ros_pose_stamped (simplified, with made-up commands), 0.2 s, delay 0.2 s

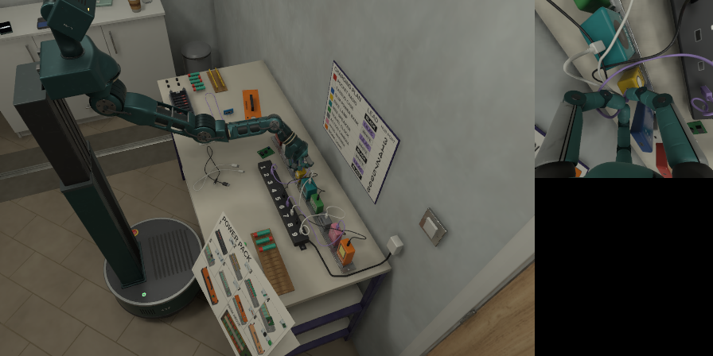R 728 -199 100, 29 -5 -96, -53 82 -21, 3, tips 0 -7 135, 11 6 152, -9 5 137. Base. Camera 221 -1145 1298, 22 60 -77, 94 -34 1
pose: {position: {x: 0.7278, y: -0.1988, z: 0.1002}, orientation: {x: -0.291, y: 0.945, z: -0.068, w: 0.131}}
gripper: {position: 0.0032}
thumb: {thumb_x: 0.0000, thumb_y: -0.0070, thumb_z: 0.1351}
index: {index_x: 0.0108, index_y: 0.0062, index_z: 0.1524}
middle: {middle_x: -0.0089, middle_y: 0.0051, middle_z: 0.1369}
base: {forward: 0.0000, left: 0.0000, turn_left: 0.000}

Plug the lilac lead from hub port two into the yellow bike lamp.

pose: {position: {x: 0.7291, y: -0.1983, z: 0.0981}, orientation: {x: -0.291, y: 0.946, z: -0.067, w: 0.129}}
gripper: {position: 0.0000}
thumb: {thumb_x: 0.0000, thumb_y: 0.0035, thumb_z: 0.1265}
index: {index_x: 0.0066, index_y: 0.0041, index_z: 0.1503}
middle: {middle_x: 0.0069, middle_y: -0.0043, middle_z: 0.1227}
